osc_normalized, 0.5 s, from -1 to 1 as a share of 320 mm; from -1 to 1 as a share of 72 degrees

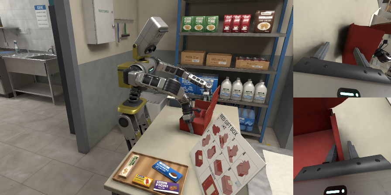R 450 -116 25, 36 -19 -91, -17 -98 14, 33. L 500 230 56, -1 -79 -61, -12 -61 79, 77. Base. Camera 543 -1261 700, -32 87 -36, 94 35 0

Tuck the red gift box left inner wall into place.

[0.000, 0.000, 0.000, 0.000, 0.000, 0.000, 0.40, -0.035, -0.192, 0.051, 0.030, -0.010, 0.002, -0.12, 0.000, 0.000, 0.000]
